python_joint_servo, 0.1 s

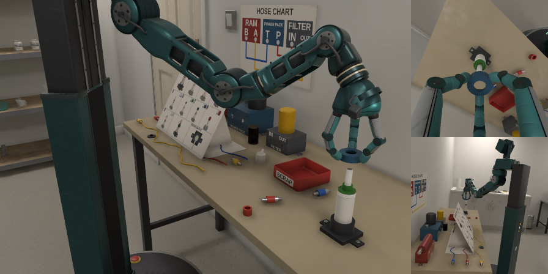R joints 22 52 72 -15 -86 -160, 626 -246 207, 3 0 -100, -70 71 -2, 43, tips 0 -28 152, 26 15 152, -27 16 152. Torso joints 621. Base. Camera 418 -1008 527, -14 92 -36, 99 14 -2
arm.servo_j([0.379, 0.916, 1.264, -0.254, -1.503, -2.792])
arm.gripper.move(0.043)
arm.move_thumb(0.000, -0.028, 0.152)
arm.move_index(0.026, 0.015, 0.152)
arm.move_middle(-0.027, 0.016, 0.152)
torso.move(0.621)
base.move(0.000, 0.000, 0.000)

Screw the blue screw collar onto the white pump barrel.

arm.servo_j([0.387, 0.930, 1.199, -0.262, -1.479, -2.791])
arm.gripper.move(0.028)
arm.move_thumb(0.000, -0.015, 0.147)
arm.move_index(0.010, 0.005, 0.145)
arm.move_middle(-0.011, 0.006, 0.146)
